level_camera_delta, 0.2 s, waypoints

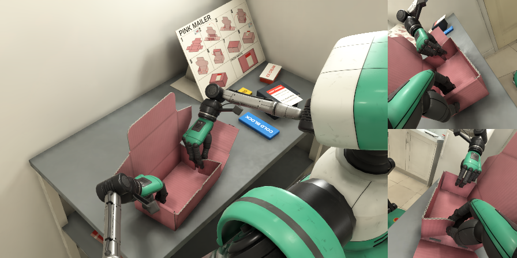R 26 927 867, 9 95 -28, -70 -14 -70, 0, tips 17 46 123, 24 55 126, 6 43 120, -10 43 56, -22 42 50. L -106 923 695, 5 100 5, -56 7 -83, 10, tips 15 -35 123, 23 -60 124, 5 -60 123, -10 -41 63, -21 -39 58. Base. Camera 983, 0 67 74, 100 0 0

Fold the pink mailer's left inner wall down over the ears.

R503508500499500498500t504517492i496479491m500497498r499501500l500500501 L500503501511500491490t507459476i498516493m500516491r500499498l500500497
